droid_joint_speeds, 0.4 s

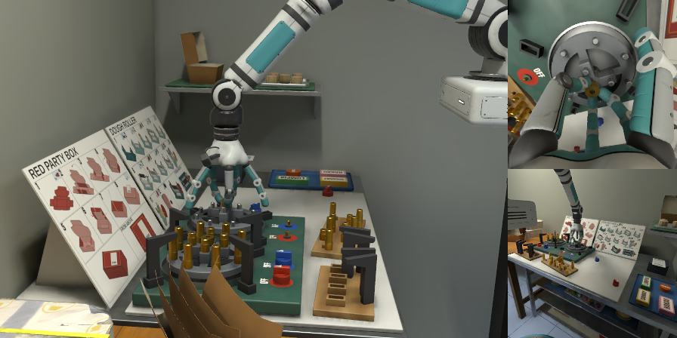R joints -9 62 76 0 41 83, 683 95 113, 0 0 -100, 27 -96 0, 19, tips 0 -17 146, 90 -29 145, 11 14 146, -10 14 146, -89 -29 145. Torso joints 828. Base. Camera 497 1464 525, 9 -97 -24, -100 -9 2

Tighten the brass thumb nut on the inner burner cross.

[0.00, 0.00, 0.01, 0.00, -0.01, 1.96, 0.98, 0.000, 0.000, 0.000, 0.000, 0.000, 0.000, 0.000, 0.000, 0.000, 0.000, 0.000, 0.000, 0.000, 0.000, 0.000, 0.000, 0.000, 0.000, 0.000]
